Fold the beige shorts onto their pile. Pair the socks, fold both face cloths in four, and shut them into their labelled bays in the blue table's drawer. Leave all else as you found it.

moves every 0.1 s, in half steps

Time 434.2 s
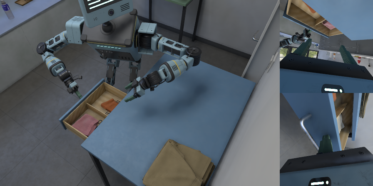C551 R386805485558552437538415464000e308767580 L468757458421561499502500400091e573725505

R544502472499500498500
R546502471496500497500
R547502470
R549502469498498496500
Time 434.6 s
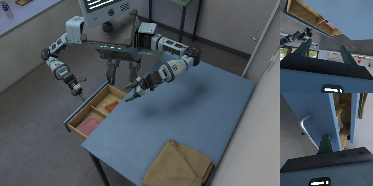C551 R394805479558550436537414466000e314777574 L468757458421561499502500400091e573725505

R553502467
R552502465496498497500
R552500465
R553500467
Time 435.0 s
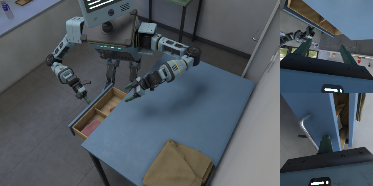C551 R404805472560548436536413467000e322786567 L468757458421562499502500400091e573725505

R554500466498500496500
R553500467
R551500468496498497500
R551500468496498497500
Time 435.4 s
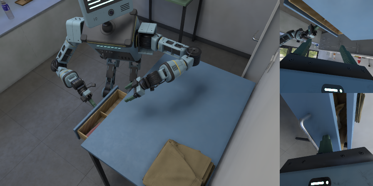C551 R413805466560547435534412468000e331792559 L468757458421562499502500400091e573725505

R549500469
R546500471496500497500
R544500472
R542500473498498496500
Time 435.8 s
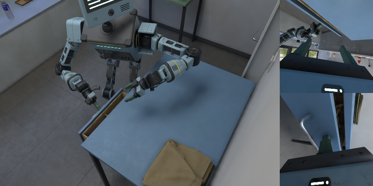C551 R421805460560545434533411470000e340796553 L468757458421561499502500400091e573725505

R539500475
R537498476
R535498476
R535498476
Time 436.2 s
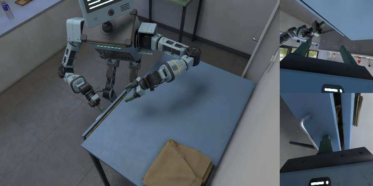C551 R428805455561544434533410470000e346797548 L468757458421561499502500400091e573725505

R533498477
R532498480
R531498481
R529498482
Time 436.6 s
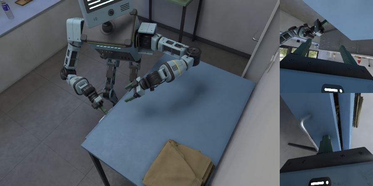C551 R434805451561544434532410470000e351797544 L468757458421561499502500400091e573725505

R525498484
R520498487
R517498489
R512498493
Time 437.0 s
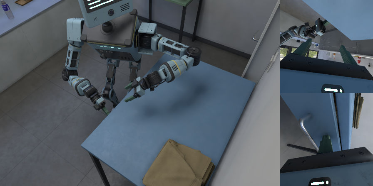C551 R437805449561544435532410470000e355797541 L468757458421561499502500400091e573725505

hold
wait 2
R509498495
R512498493
R514498492497500499500
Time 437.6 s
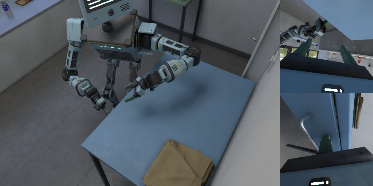C551 R438806448561544435532410470000e355797541 L468757458421561499502500400091e573725505

R512498493
R512498493
R512498493
R514498492
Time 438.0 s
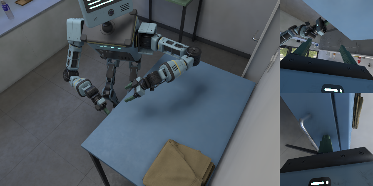C551 R439806447561544434532410470000e357798540 L468757458421561499502500400091e573725505

R514498492
R514498492
R512498493
R512496493
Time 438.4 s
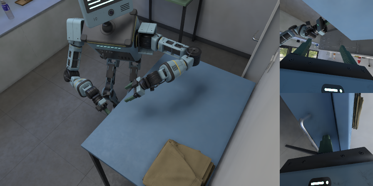C551 R441806446561544434532410470000e358798539 L468757458421561499502500400091e573725505

R512496493
R514496492
R514496492
R514496492
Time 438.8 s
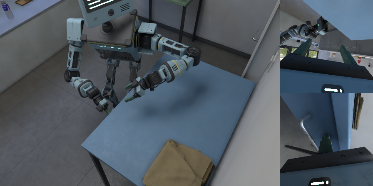C551 R442806445561544434532410470000e360797538 L468757458421561499502500400091e573725505

R512496493
R512496493
R514496492
R513496491
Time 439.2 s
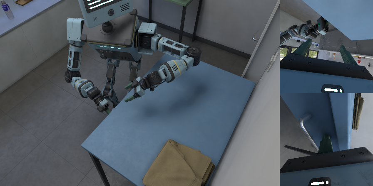C551 R443806445561544434532410470000e361797537 L468757458421561499502500400091e573725505

R514496492
R512496493
R513496491
R517496489
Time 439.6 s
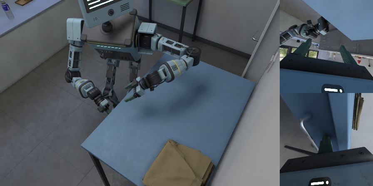C551 R444806444561544434533410470000e361797537 L467757458421562499502500400091e573725505

R502500499500500500500
R502498499
hold
hold
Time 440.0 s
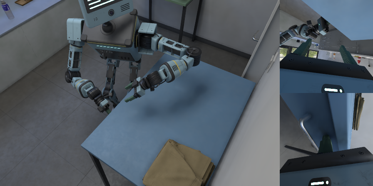C551 R444805444561545434533411470000e361797537 L468757458421561499502500400091e573725505

hold
hold
R495496503497498499500
R487496509
R477498517
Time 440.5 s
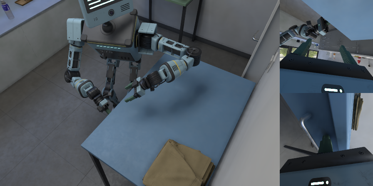C551 R443805445561544434533410471000e360797538 L468757458421561499502500400091e573725505

R469494523499500498500
R462492527
R458490532500500500510
R455488534501500502509
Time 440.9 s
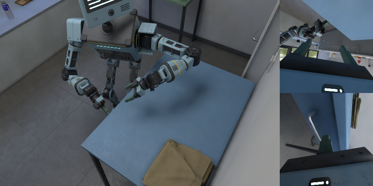C551 R435803451561543434532410471003e352797543 L468757458421561499502500400091e573725505

R454486536504500503521
R453480539506500506500
R450474543507500510530
R450468546508500511500
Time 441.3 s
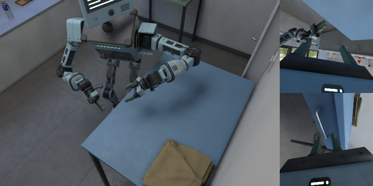C551 R425799459559548435536412468037e342795548 L468757458421561499502500400091e573725505

R447466545508502511517
R447466545509502513500
R448464542510502515512
R449464541513500516500
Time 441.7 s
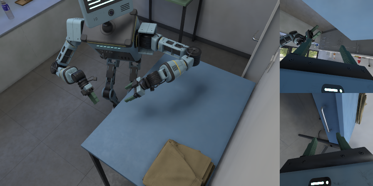C551 R414791469553558438544419462066e331789551 L468757458421561499502500400091e573725505

R448466539514502517511
R448466539514502517500
R450464538514502517508
R455464534514502517500
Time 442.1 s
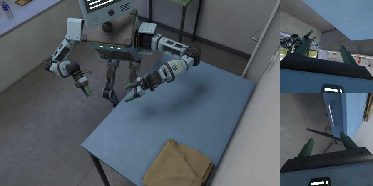C551 R403783478545570444553429453085e323780550 L468757458421561499502500400091e573725505

R459468529511502517505
R467474523509500513500
R475480516507500510500
R486488508
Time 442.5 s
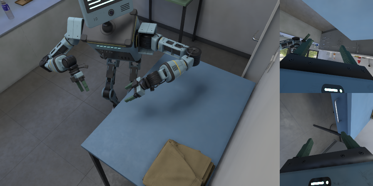C551 R396777483537578449559438448090e319772547 L468757458421561499502500400091e573725505

hold
hold
hold
hold
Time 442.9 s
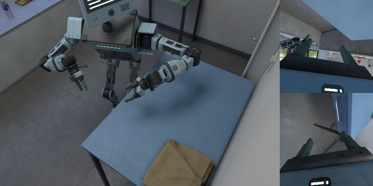C551 R395777484536578449559438448090e318772547 L468757458421561499502500400091e573725505

hold
hold
hold
hold
